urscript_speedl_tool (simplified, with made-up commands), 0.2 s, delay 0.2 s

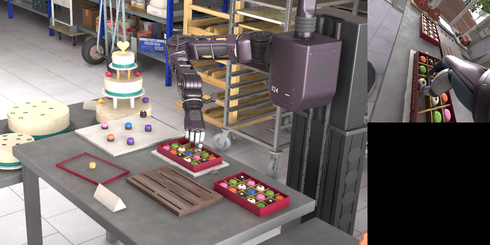R 69 791 1785, 0 100 0, 16 0 -99, 15, tips 13 19 104, 13 57 105, 5 37 59, -8 34 53, -18 34 48. Base. Camera 828, 1 37 93, 100 -3 0

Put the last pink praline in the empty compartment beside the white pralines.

speedl(in_tool([-0.001, 0.002, -0.033, 0.00, 0.00, 0.00]), a=5)
rq_move(196)
set_thumb([0.001, -0.012, 0.000])
set_index([0.000, 0.009, 0.000])
set_middle([0.000, 0.000, 0.000])
set_ring([0.000, 0.000, 0.000])
set_little([0.000, 0.000, 0.000])
set_base([0.000, 0.000, 0.00])
